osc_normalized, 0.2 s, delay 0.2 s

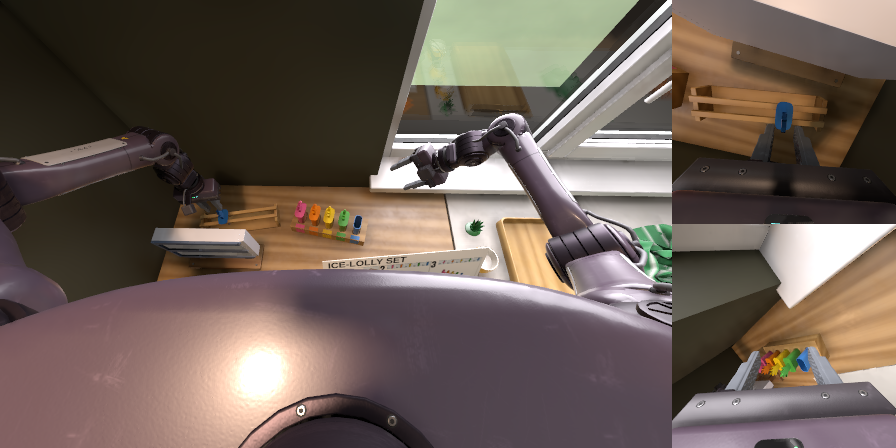R 548 -199 223, 15 61 -78, -52 -62 -59, 65. L 482 397 148, 0 0 -100, -16 99 0, 26. Base. Head 0 66. Camera 116 1 849, 40 0 -92, 0 -100 0

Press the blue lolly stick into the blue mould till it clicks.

[0.000, 0.000, 0.000, 0.000, 0.000, 0.000, -0.19, 0.000, 0.002, -0.124, 0.000, 0.000, 0.000, 0.52, 0.000, 0.000, 0.000, 0.000, 0.000]
